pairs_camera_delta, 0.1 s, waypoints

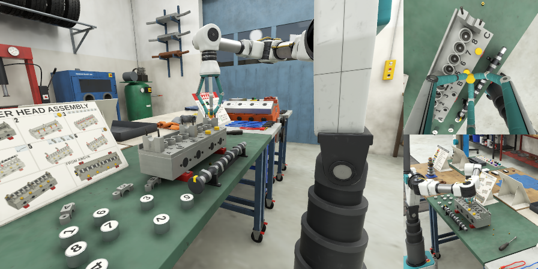R 39 -93 821, 4 97 24, 86 9 -50, 16, tips 0 -15 198, 12 8 198, -12 8 198. Base. Camera 1083, -4 -97 -23

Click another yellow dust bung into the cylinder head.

position x=-28 y=+10 z=-42 rotation rx=-0.6 ry=+1.7 rz=+1.1 grip=+6 thumb thumb_x=+0 thumb_y=+25 thumb_z=-10 index index_x=-31 index_y=-19 index_z=-16 middle middle_x=+32 middle_y=-19 middle_z=-16 | base forward=+0 left=+0 turn_left=+0.0
